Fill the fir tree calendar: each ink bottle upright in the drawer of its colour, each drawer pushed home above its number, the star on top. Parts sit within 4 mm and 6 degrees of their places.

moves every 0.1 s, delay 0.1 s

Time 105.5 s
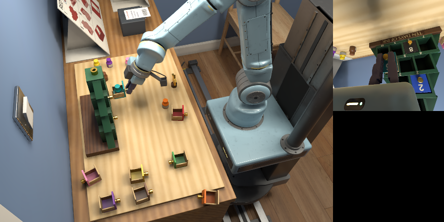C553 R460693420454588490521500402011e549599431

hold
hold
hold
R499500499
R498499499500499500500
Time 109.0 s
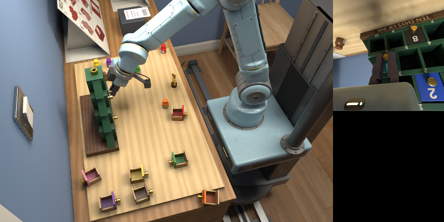C553 R447693416455589489522499402011e538603431

R498499499
hold
R500500500
hold
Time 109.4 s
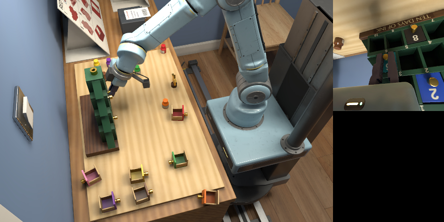C553 R447693416455589489522499402011e538603431

hold
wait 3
R499499500
R498499499500500500510
hold
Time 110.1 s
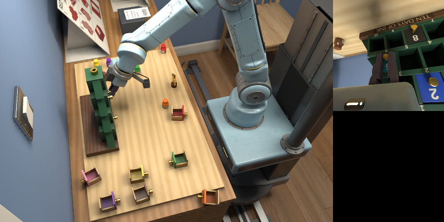C553 R447693416455589489522499402012e538603431

hold
hold
hold
R502500500
R505500499
